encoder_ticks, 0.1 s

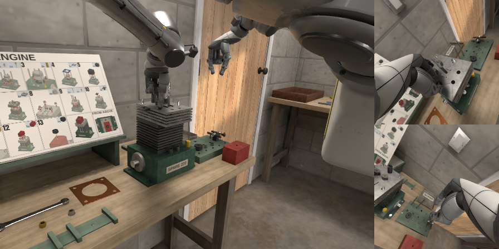R joints 101 81 -97 134 62 -64 84, 592 -246 352, 0 0 -100, 100 -1 0, 11, tips 15 31 134, 17 70 135, 7 47 80, -11 44 71. L joints 98 50 -103 121 51 -48 81, 611 17 255, -1 0 -100, -86 52 1, 1, tips 16 -38 134, 18 -63 135, 7 -48 72, -11 -44 64. Torso joints 690. Base. Camera 42 512 422, 64 -71 -29, -73 -68 6
3195,2975,944,3577,2756,1324,3007,11,15,31,134,17,70,135,7,47,80,-11,44,71,3167,2621,877,3428,2626,1506,2967,1,16,-38,134,18,-63,135,7,-48,72,-11,-44,64,690,0,0,2048

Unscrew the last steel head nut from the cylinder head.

3195,2975,945,3576,2758,1324,3006,11,16,31,134,17,70,135,7,47,80,-11,44,71,3176,2558,897,3441,2632,1272,3266,0,17,-47,132,19,-55,133,7,-48,69,-11,-45,62,689,0,0,2048
